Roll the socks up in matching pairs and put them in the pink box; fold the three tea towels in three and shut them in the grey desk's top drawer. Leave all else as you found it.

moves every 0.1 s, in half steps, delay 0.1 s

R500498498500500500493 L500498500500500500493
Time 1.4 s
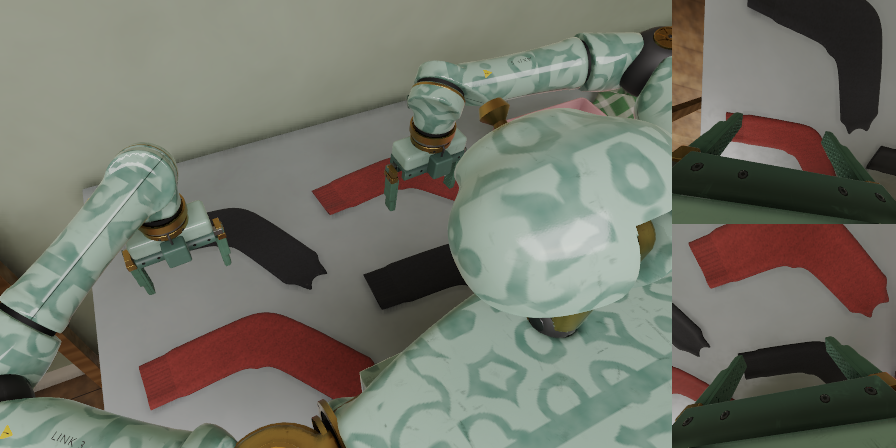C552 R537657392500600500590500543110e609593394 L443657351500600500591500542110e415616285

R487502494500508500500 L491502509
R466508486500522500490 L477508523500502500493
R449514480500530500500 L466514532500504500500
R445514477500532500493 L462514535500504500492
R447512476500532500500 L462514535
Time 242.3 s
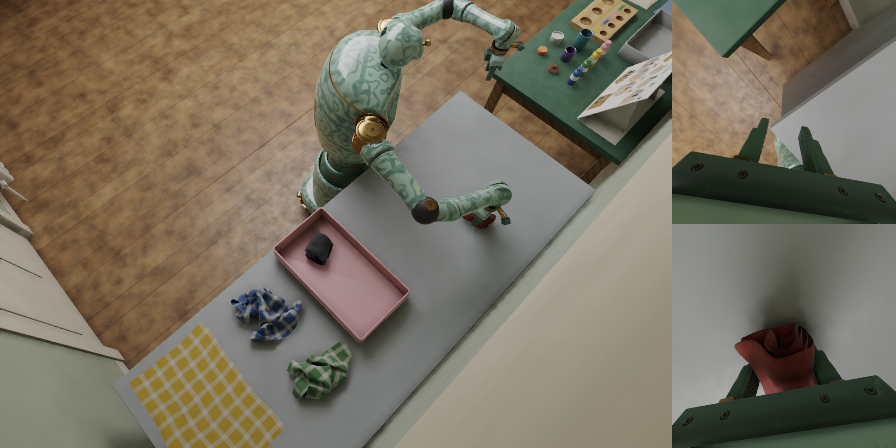C566 R643882428500600500427500431057e575814404 L664850580500600500487500401042e616810633

hold
hold
R498500501500500500493
hold
R500500500500500500497
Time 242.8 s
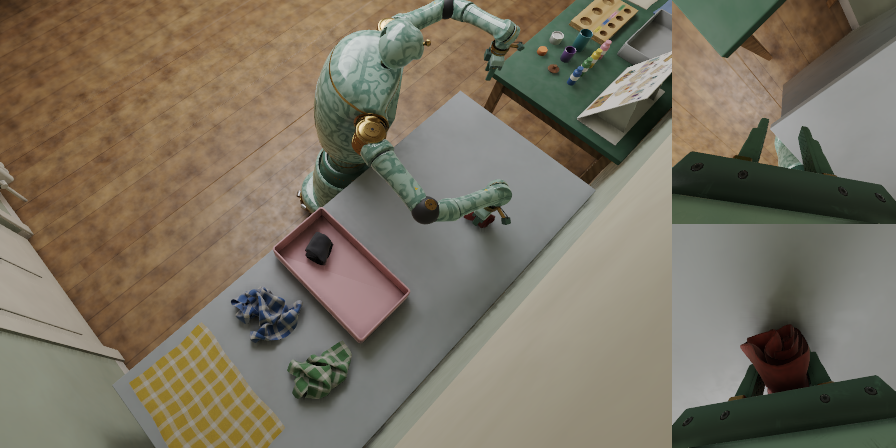C566 R643882428500600500427500431043e575814404 L664850580500600500487500401042e616810633

hold
hold
hold
R498498500
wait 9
R498492500
R498484500
R498478500
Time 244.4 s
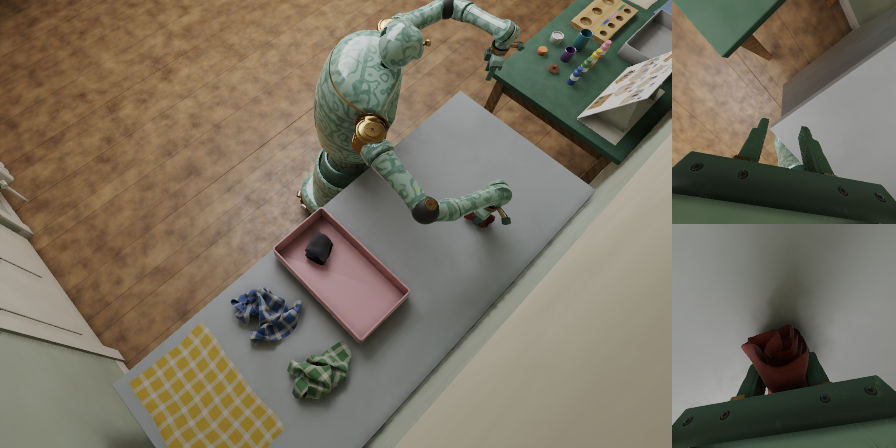C566 R643881428500600500427500431040e575814404 L664850580500600500487500401042e616810633

R496478499
R497478497
R497476497500502500503
R490466491500508500500
R481454485500514500500
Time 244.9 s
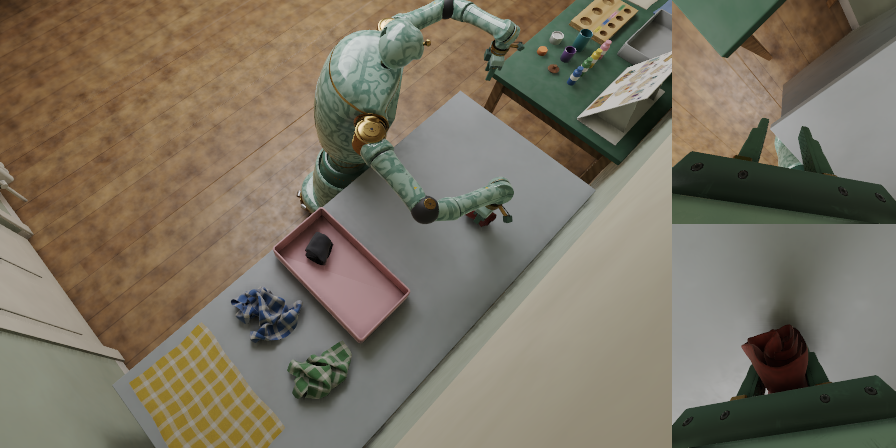C566 R642876427500600500427500432043e574811403 L664850580500600500487500401042e616810633

R476448482500518500497
R476446482500520500500
R475446484500520500500
R474448481500520500500
R460460471500522502500
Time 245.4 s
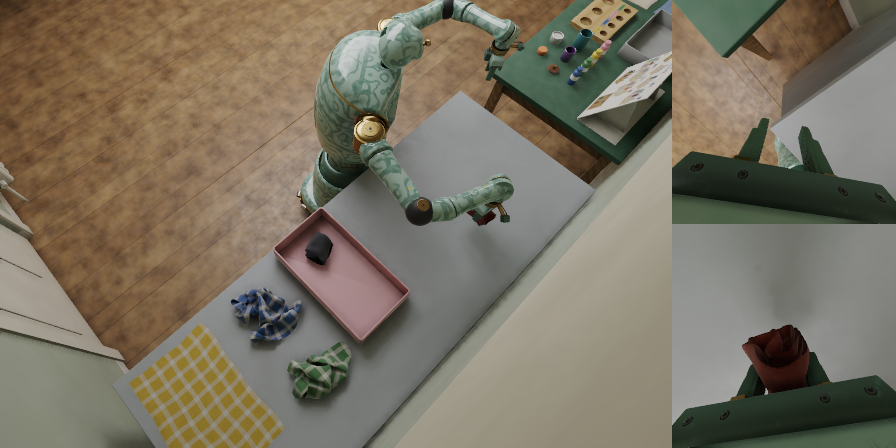C566 R636862422501600500416501445040e566804398 L664850580500600500487500401042e616810633

R445474464500524502500
R438480460500526500500
R436480457500526500500
R438480458500526500500
R438480460501526502500
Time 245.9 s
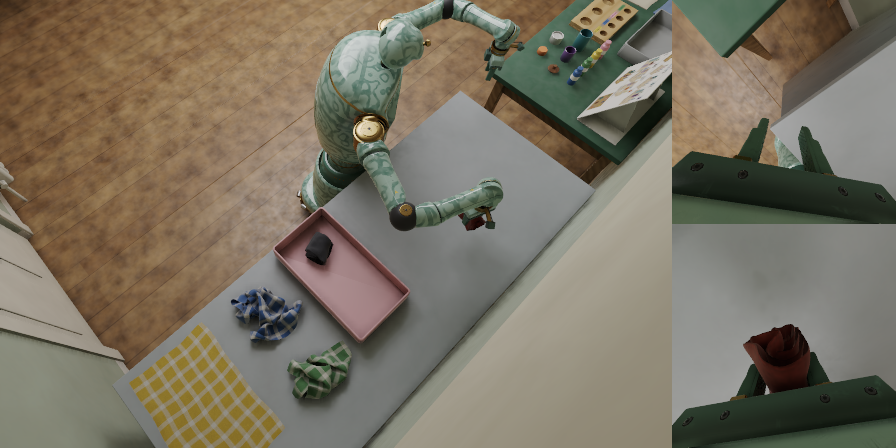C566 R624856413501600500407501463040e553803393 L664850580500600500487500401042e616810633

R438480460501526502500
R438482458500526500500
R438482458500528500500
R436480459500528502500
R438480460500526502500
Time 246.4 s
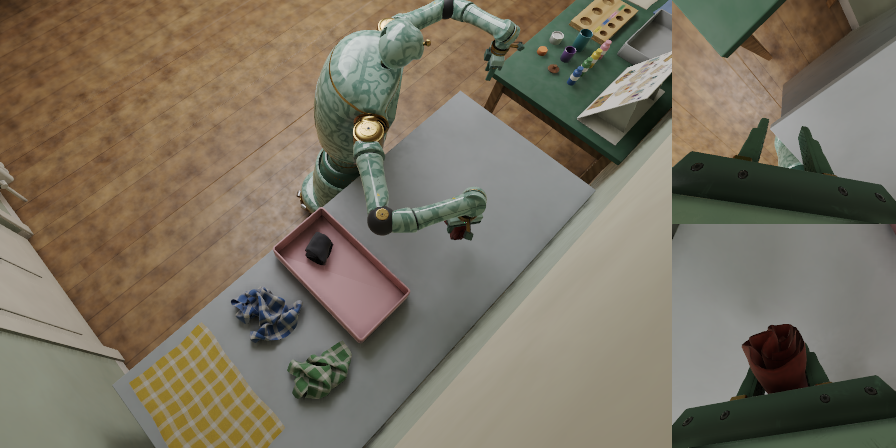C566 R606850401501600500401501489040e532802390 L664850580500600500487500401042e616810633

R438480458500526500500
R438480458500526500500
R436480457500526502500
R438480460500526502500
R438480460500526502500
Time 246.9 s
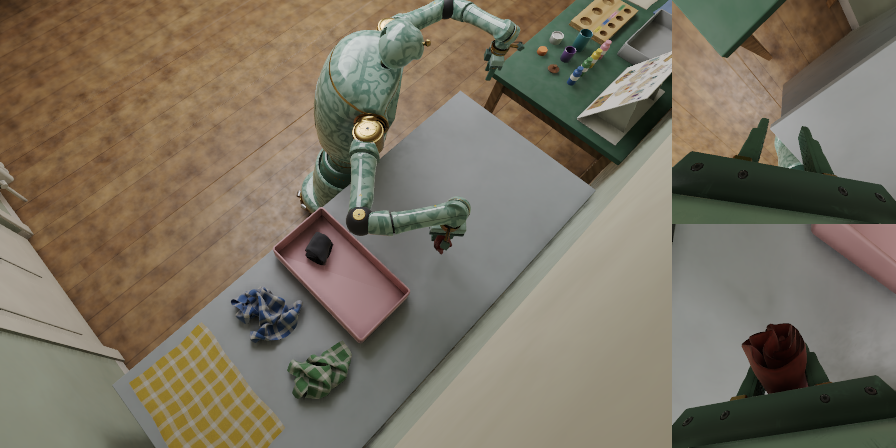C566 R590845390500600500401500512040e517803391 L664850580500600500487500401042e616810633

R438482458500526500500
R438482458500528500500
R436480457500528502500
R438482460500524502500
R440494460500514500500
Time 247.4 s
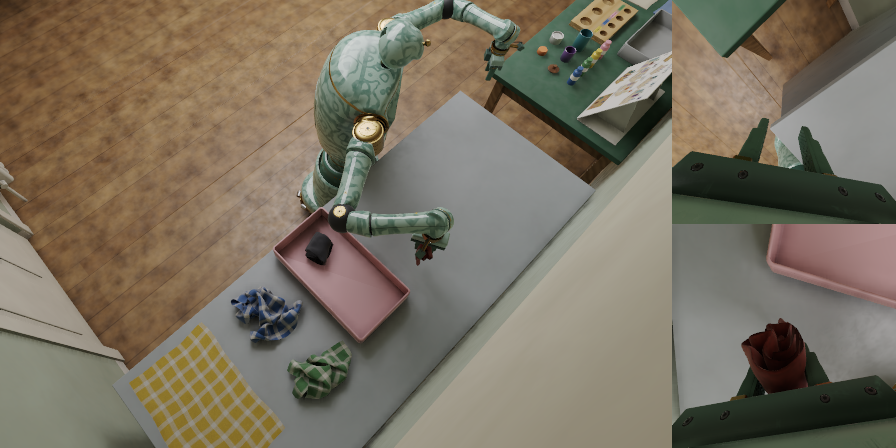C566 R574840380500600500407500536040e504804394 L664850580500600500487500401042e616810633

R441508463500506500500
R441514463e461508517
R441516465
R441516463
R441516463
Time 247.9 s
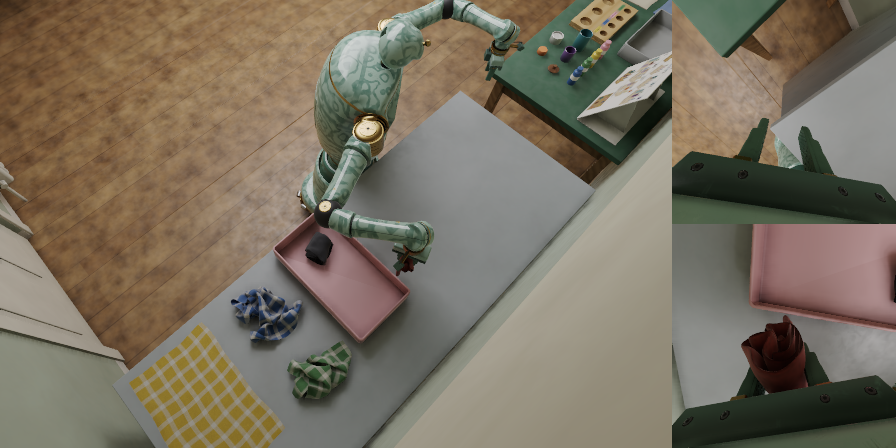C566 R561843371501600500408500540040e495805398 L664850580500600500487500401042e616810633

R443514465
R443514465
R441514463e478506513
R441514463
R441516463
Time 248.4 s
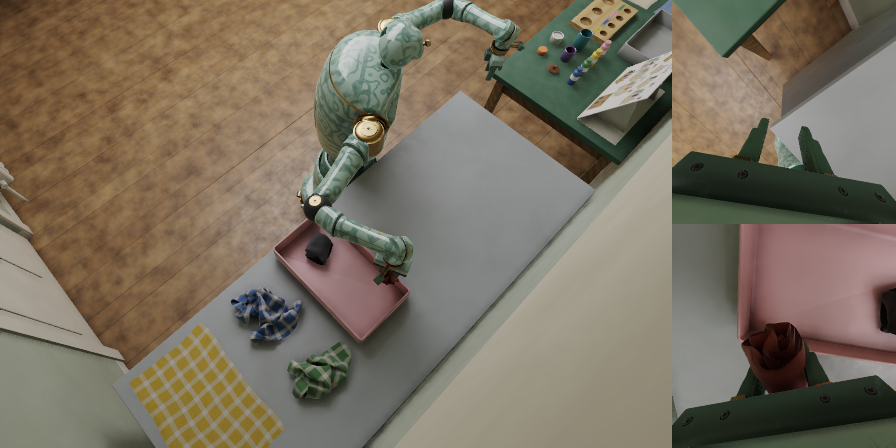C566 R546847361500600500408500540040e487805403 L664850580500600500487500401042e616810633

R444514468
R466508479
R485502492
hold
hold
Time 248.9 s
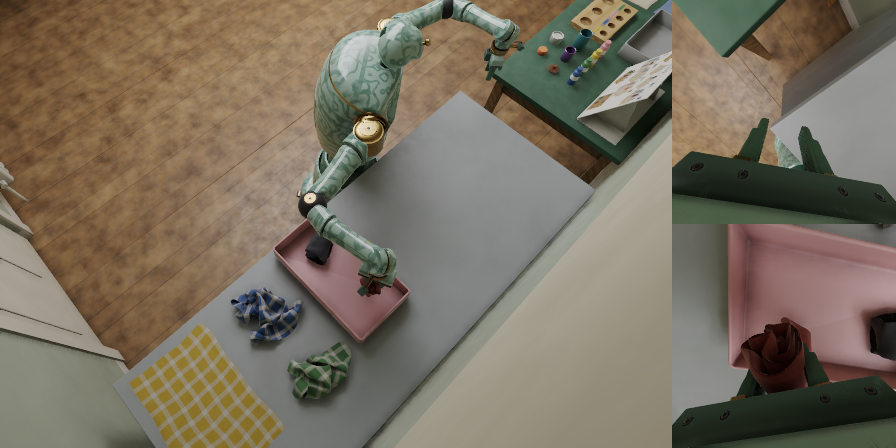C566 R535850354501600500408500540040e483805405 L663850580500600500487500401042e616810633

hold
hold
R497518503
R493536504500500502500e495520505
R488544505
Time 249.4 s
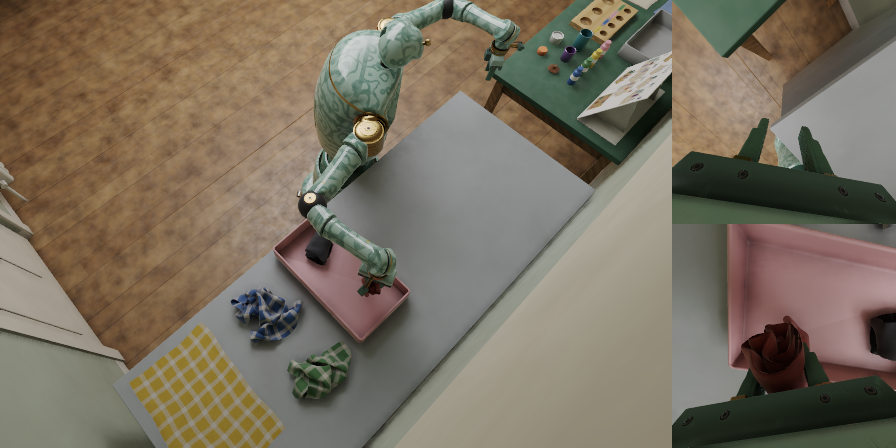C566 R535851355500600500408500540040e483806405 L664850580500600500487500401042e616810633

R488542505
R484536508
R479528511
R474526512
R474526512
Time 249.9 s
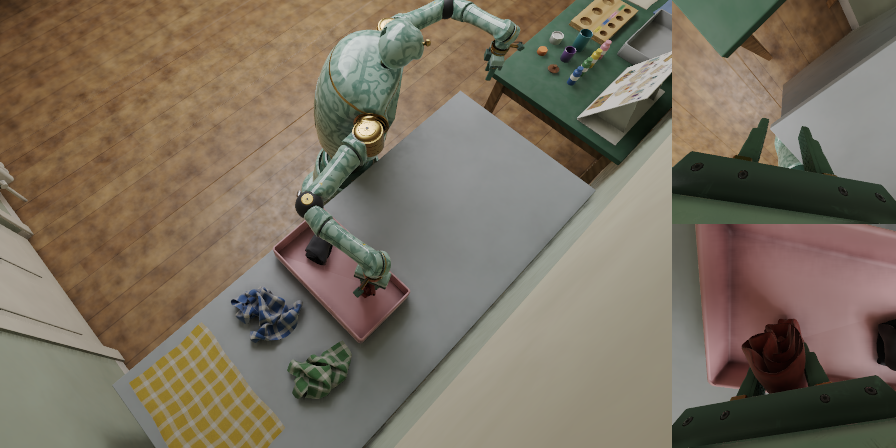C566 R530862357499600500408500540040e479811409 L664850580500600500487500401042e616810633

R475526510e481518520
R475526510
R475526510
R475524510
R476526513
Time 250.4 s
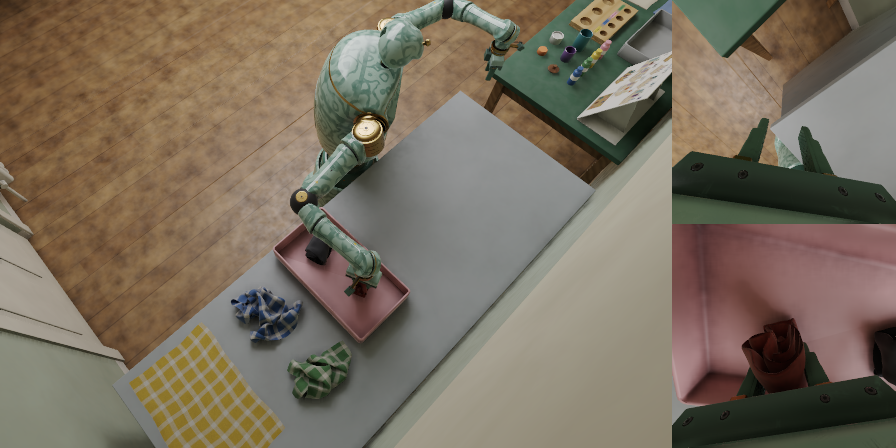C566 R525868359499600500408500540040e475814413 L664850580500600500487500401042e616810633

R477526511
R475526510
R475524510e486496515
R481520510
R488514507
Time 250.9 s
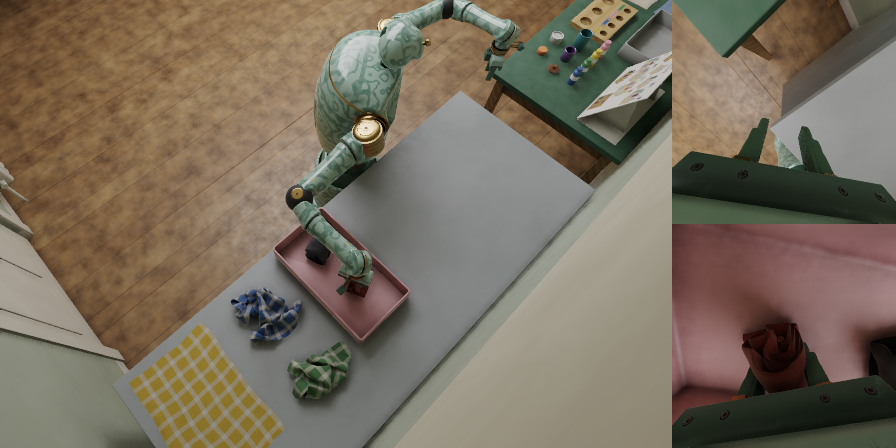C566 R518875362499600500408500540040e472815417 L664850580500600500487500401042e616810633

R491512504
R491512504
R493508502
hold
hold
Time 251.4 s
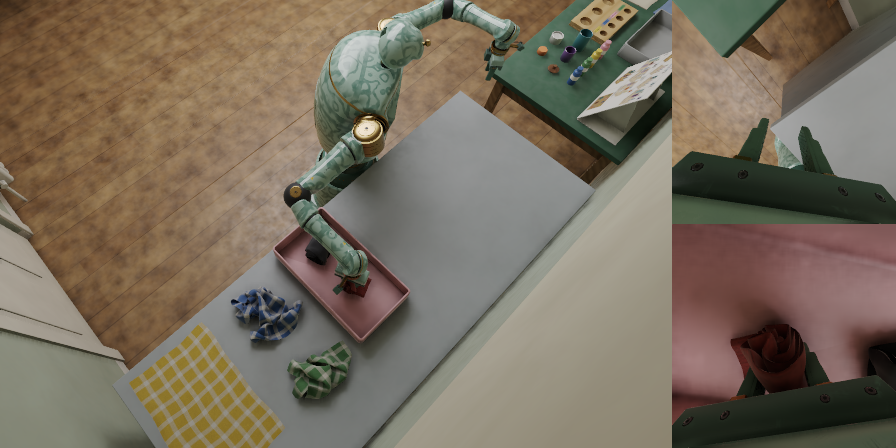C566 R516878363499600500408500540040e470816419 L664850580500600500487500401042e616810633

R500500500
R505496497
R509494496500500500510
R509494496
R509498496500500500507
R509498496
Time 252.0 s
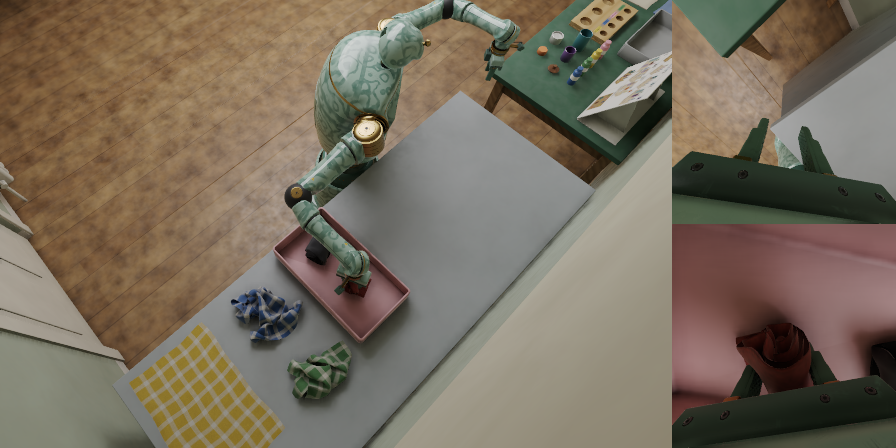C566 R518878362499600500408500540058e471815418 L664850580500600500487500401042e616810633

R509500496500500500508
R509498496
R509500496500500500508
R507500496
R507496498
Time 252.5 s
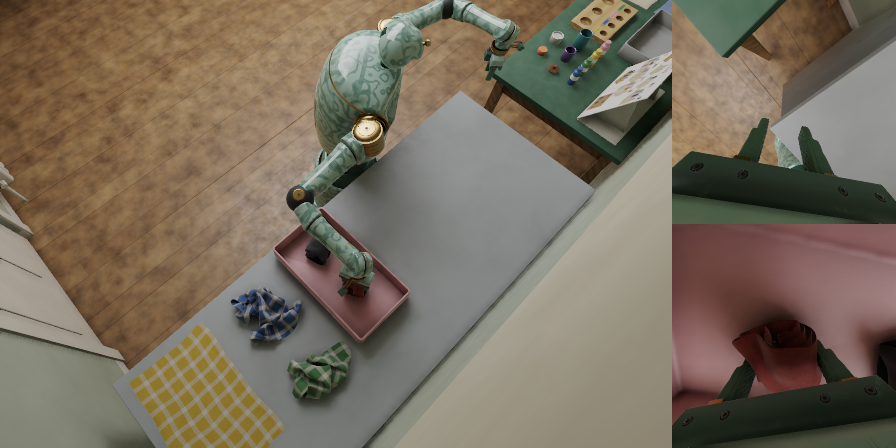C566 R520878361499600500408499540074e473815415 L664850580500600500487500401042e616810633

R504482499e500500500
R502468499
R500462500
R500460500
R500460500
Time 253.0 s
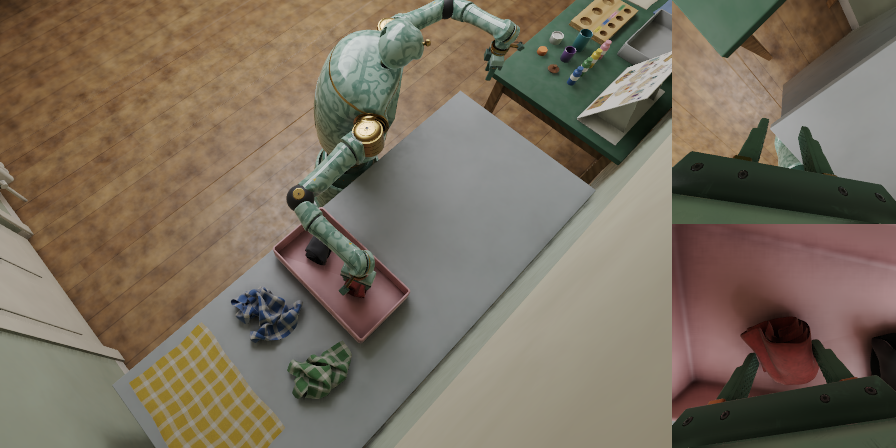C566 R521870361500600500408500540073e473812415 L664850580500600500487500401042e616810633

R498460500
R498460500e498488501
R500462500
R500476500
hold
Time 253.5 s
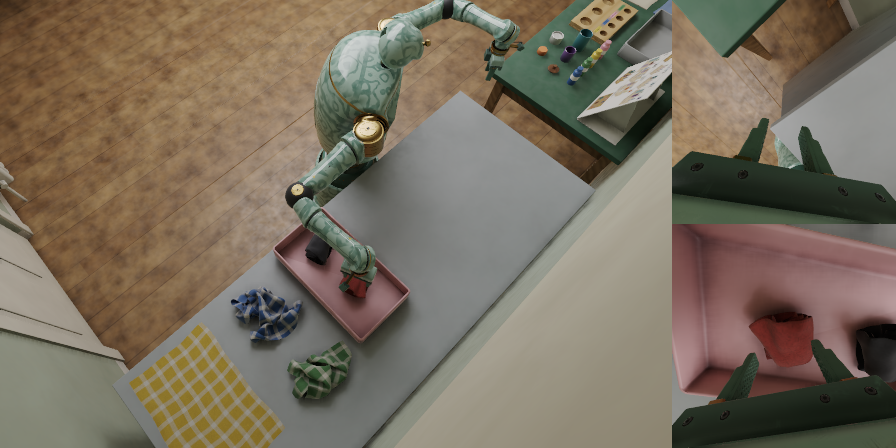C566 R521861361500600500408500540073e472809415 L664850580500600500487500401042e616810633

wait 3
R500498500
hold
R500490500
R500466500
R500442500
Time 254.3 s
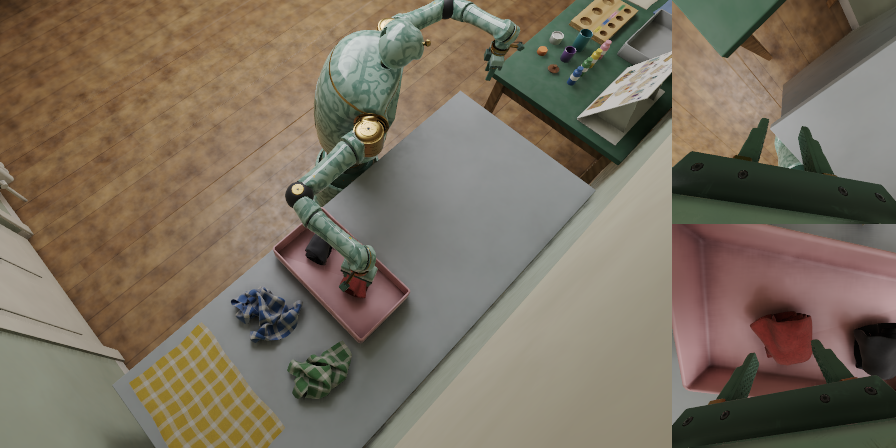C566 R521860360499600500408500540073e473808415 L664850580500600500487500401042e616810633

R498432501e503470497
R512442509500494500497 L497498497
R544466529498482500500 L493496488500502498500
R575488547498470500500 L490496481
R587496557498466500500e519506480 L489496479499502498500
